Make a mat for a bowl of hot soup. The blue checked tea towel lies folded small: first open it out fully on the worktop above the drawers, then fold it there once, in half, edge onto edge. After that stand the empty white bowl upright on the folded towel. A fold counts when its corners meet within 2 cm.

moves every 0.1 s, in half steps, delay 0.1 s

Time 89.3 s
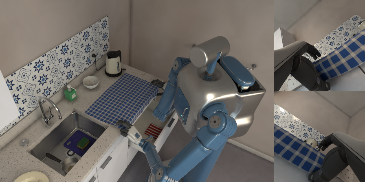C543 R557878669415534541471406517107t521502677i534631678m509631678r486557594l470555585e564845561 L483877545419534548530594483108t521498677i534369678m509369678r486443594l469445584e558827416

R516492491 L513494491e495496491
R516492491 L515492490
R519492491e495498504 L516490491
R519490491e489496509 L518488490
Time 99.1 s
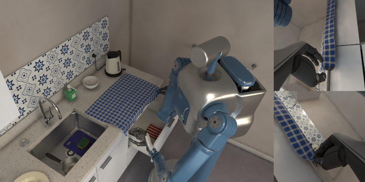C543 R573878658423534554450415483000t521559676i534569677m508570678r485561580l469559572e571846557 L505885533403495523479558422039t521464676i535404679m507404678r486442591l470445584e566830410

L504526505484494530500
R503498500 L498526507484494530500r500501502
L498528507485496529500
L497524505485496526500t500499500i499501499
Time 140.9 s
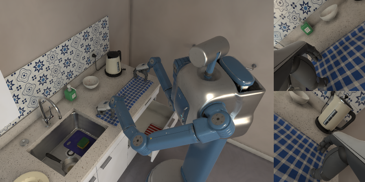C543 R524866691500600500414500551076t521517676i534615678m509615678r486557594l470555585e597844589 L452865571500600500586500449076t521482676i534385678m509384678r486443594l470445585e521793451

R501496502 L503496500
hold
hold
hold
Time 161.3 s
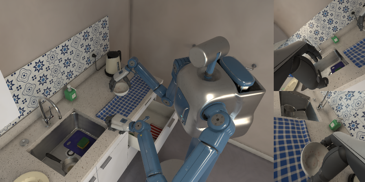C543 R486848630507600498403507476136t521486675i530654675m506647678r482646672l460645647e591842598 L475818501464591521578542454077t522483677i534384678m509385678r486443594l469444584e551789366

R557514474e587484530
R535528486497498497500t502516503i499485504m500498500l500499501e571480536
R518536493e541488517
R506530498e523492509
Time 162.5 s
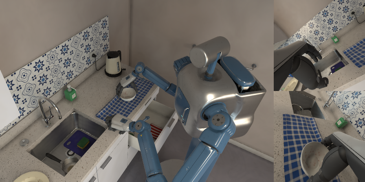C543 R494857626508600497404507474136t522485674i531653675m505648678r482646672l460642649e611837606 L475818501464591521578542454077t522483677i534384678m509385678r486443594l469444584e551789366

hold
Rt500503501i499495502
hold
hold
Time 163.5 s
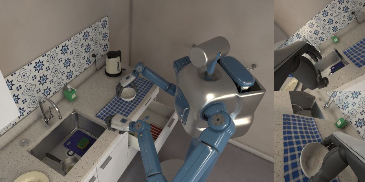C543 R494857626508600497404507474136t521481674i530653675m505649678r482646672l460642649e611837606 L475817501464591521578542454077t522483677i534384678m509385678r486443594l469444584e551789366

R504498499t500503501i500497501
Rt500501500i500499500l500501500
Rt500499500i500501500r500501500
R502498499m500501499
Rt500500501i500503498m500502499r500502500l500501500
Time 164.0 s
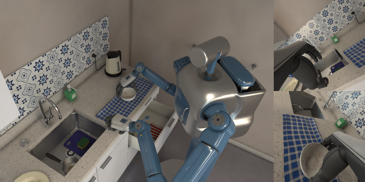C543 R494857626508600497404507474136t521478673i530652676m505649678r482646672l460642648e612837606 L475817501464591521578542454077t522483677i534384678m509385678r486443594l469444584e551789366

Rm500502499r500502500l500501499
Rt500498500i500507496m500505498r500504500l500503498
Rt500496498i500510493m500507496r500508497l499509494
Rt500495496i500515489m500510494r500510495l500511493
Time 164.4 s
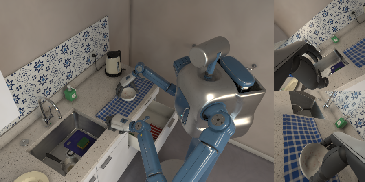C543 R494857627508600497404507474136t521475672i530656674m505654675r482651672l461642648e611837606 L475818501464591521578542454077t522483677i534384678m509385678r486443594l469444584e551789366

Rt500492494i500513489m500511493r500511493l499516490
Rt500493494m500511492r500511493l500512492
Rt502496496i500502498m500506495
Rt503499499i500498501m500502498l499507495
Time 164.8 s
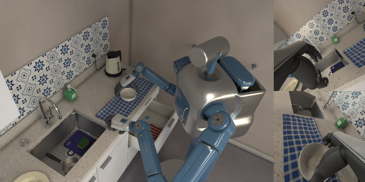C543 R494857627508600497404507474136t522467665i530668664m505667666r482665663l461657639e611837606 L475817501464591521578542454077t522483677i534384678m509385678r486443594l469444584e551789366

Rt502501500i500497502m500499501
Ri500497502m500498502
Rt497501499i500498502
Rt498500500
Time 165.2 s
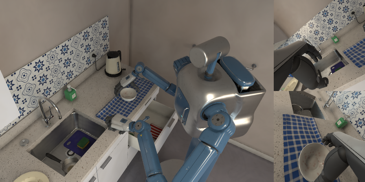C543 R494857627508600497404507474136t522469666i530665666m505665668r482666663l461660636e611837606 L475817501464591521578542454077t522483677i534384678m509385678r486443594l469444584e551789366

Ri500499501
hold
R504492499
R503484500502502499500
R504466502
R505438506
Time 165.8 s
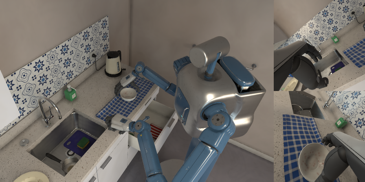C543 R494855627509600497403508475136t522469666i530664667m505665668r482666663l461660636e611837608 L475817501464591521578542454077t522483677i534384678m509385678r486443594l469444584e551789366

R512420514
R526420530e480486541
R542428546e503474553
R553436558e533454572
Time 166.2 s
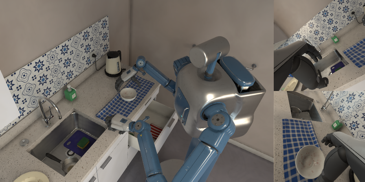C543 R498839632508600498403507475136t522469666i530664667m505665668r482666663l461660636e609833616 L475818501464591521578542454077t522483677i534384678m509385678r486443594l469444584e551789366

R559442562e550442579
R562444565e555436576
R559444565499500498500e543446558
R556444562e524462540
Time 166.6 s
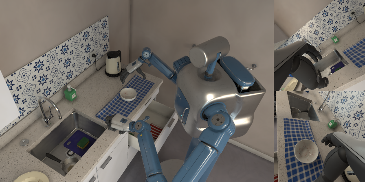C543 R510827645508600498403507475136t522469666i530664667m505665668r482666663l461660636e621821630 L475817501464591521578542454077t522483677i534384678m509385678r486443594l469444584e551789366

R550452555e517468532
R537466540e529458536
R524478524e531456536
R515490511e518472524
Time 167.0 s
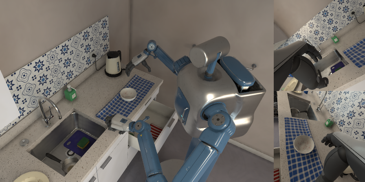C543 R518818655508600497403507475136t522469666i530664667m505665668r482666663l461660636e627814636 L475817501464591521578542454077t522483677i534384678m509385678r486443594l469444584e551789366

R507496502e504490510
Re495498504
hold
hold
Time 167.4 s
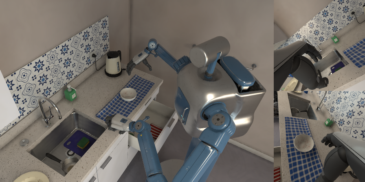C543 R519818656509600497403508475136t522469666i530664667m505665668r482666663l461660636e628813637 L475817501464591521578542454077t522483677i534384678m509385678r486443594l469444584e551789366

hold
hold
hold
hold
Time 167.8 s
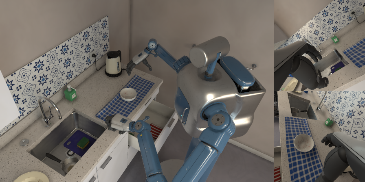C543 R519818656509600497403508475136t522469666i530664667m505665668r482666663l461660636e628813637 L475817501464591521578542454077t522483677i534384678m509385678r486443594l469444584e551789366

hold
hold
hold
hold
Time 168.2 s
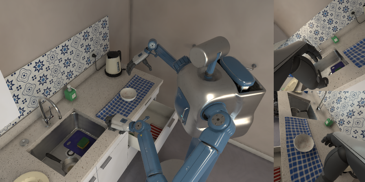C543 R519818656509600497403508475136t522469666i530664667m505665668r482666663l461660636e628813637 L475817501464591521578542454077t522483677i534384678m509385678r486443594l469444584e551789366

done
